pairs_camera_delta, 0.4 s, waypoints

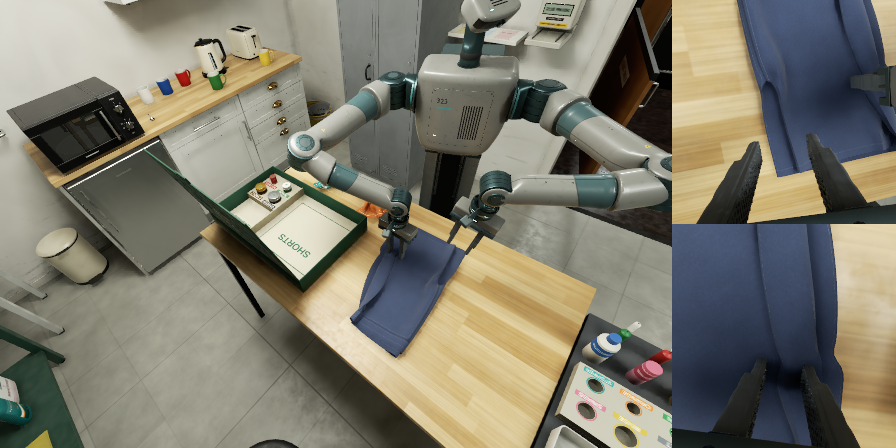R 223 107 1171, 10 67 74, -74 -44 50, 38. L 386 64 983, -3 58 81, -76 -54 37, 50. Base. Camera 978, -11 -67 -74

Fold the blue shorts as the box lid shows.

R: position x=-4 y=-2 z=+3 grip=-7 | L: position x=+0 y=+1 z=+0 | base forward=+0 left=+0 turn_left=+0.0
